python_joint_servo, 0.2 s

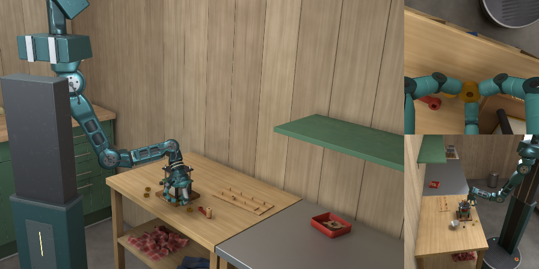R joints 53 15 84 -39 -89 -107, 267 -367 896, 0 0 -100, 64 77 0, 21, tips 0 -22 136, 16 9 135, -14 8 136. Torso joints 802. Base. Camera -1236 -938 1766, 90 28 -33, 31 -95 2
arm.servo_j([0.931, 0.270, 1.472, -0.675, -1.549, -1.866])
arm.gripper.move(0.021)
arm.move_thumb(0.000, -0.022, 0.136)
arm.move_index(0.016, 0.009, 0.135)
arm.move_middle(-0.014, 0.008, 0.136)
torso.move(0.802)
base.move(0.000, 0.000, 0.000)

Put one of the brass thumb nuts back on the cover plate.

arm.servo_j([0.940, 0.280, 1.585, -0.633, -1.549, -2.067])
arm.gripper.move(0.006)
arm.move_thumb(0.000, -0.015, 0.132)
arm.move_index(0.009, 0.005, 0.131)
arm.move_middle(-0.007, 0.003, 0.131)
